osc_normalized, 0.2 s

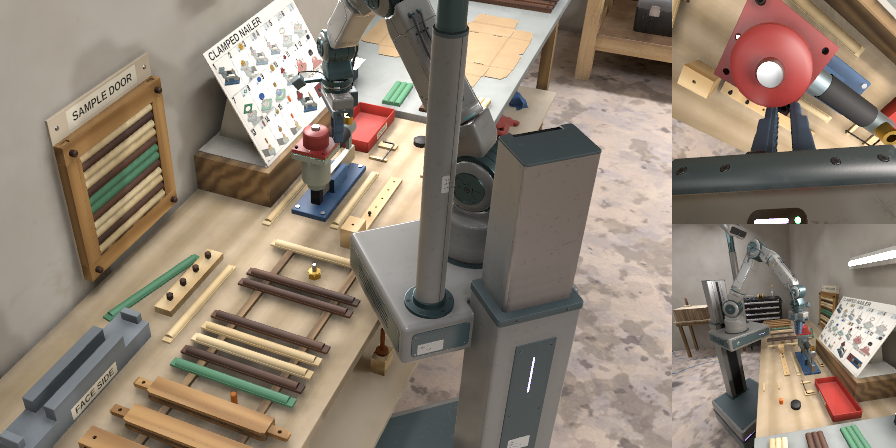R 494 140 190, 0 0 -100, 100 -5 0, 12. Base. Camera -1114 654 1179, 77 -24 -59, -31 -95 -1

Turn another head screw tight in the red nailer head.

[0.016, 0.000, -0.001, -0.002, 0.002, 0.667, 0.78, 0.000, 0.000, 0.000]
